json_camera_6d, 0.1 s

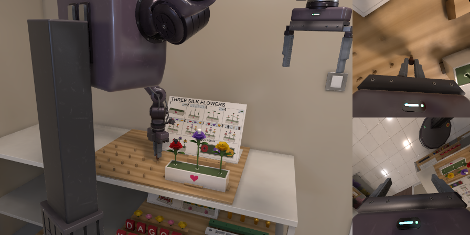R 311 -122 653, -3 96 29, -70 -23 68, 110. L -88 173 1350, -3 96 29, 64 24 -73, 15. Base. Camera 622, 3 -96 -29
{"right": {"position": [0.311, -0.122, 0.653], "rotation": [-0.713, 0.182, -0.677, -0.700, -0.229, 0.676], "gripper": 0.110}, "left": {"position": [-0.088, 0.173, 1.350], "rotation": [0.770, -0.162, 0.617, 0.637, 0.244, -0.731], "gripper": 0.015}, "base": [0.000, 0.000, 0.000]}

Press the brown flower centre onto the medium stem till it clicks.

{"right": {"position": [0.311, -0.122, 0.653], "rotation": [-0.713, 0.182, -0.677, -0.700, -0.228, 0.677], "gripper": 0.110}, "left": {"position": [-0.087, 0.160, 1.346], "rotation": [0.770, -0.162, 0.617, 0.637, 0.243, -0.731], "gripper": 0.000}, "base": [0.000, 0.000, 0.000]}
